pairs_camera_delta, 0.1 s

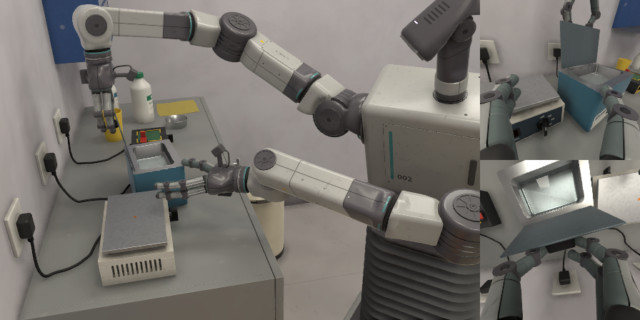R -317 -89 1125, 3 91 42, 10 42 -90, 33, tips 0 -27 145, 12 28 147, -12 19 145. L -149 37 1070, -95 -4 31, 29 -43 86, 125, tips 0 71 146, 12 -70 147, -12 -70 147. Camera 609, -4 -90 -43

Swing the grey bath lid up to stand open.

R: position x=+0 y=+1 z=+0 rotation rx=+0.0 ry=+0.1 rz=-0.1 grip=-15 thumb thumb_x=+0 thumb_y=+8 thumb_z=-2 index index_x=+0 index_y=-12 index_z=-3 middle middle_x=+0 middle_y=+0 middle_z=+0 | L: position x=+1 y=+2 z=+0 rotation rx=-0.6 ry=+0.3 rz=+0.1 grip=+1 thumb thumb_x=+0 thumb_y=+1 thumb_z=-1 index index_x=+0 index_y=+0 index_z=+0 middle middle_x=+0 middle_y=+0 middle_z=+0
